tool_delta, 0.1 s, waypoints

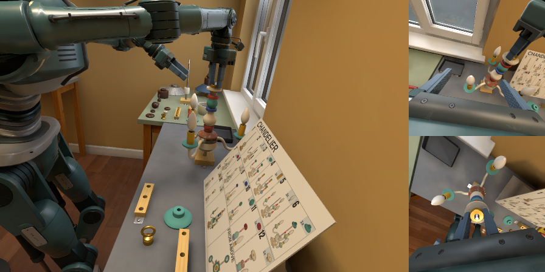R 58 158 793, 0 100 -1, 70 -1 -72, 28. L -61 156 898, 83 56 2, 2 1 -100, 110. Base. Camera 483, 5 42 91, 99 -12 0

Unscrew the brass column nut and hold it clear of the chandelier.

R500501501500500495472 L500500501499500500500 B500500500
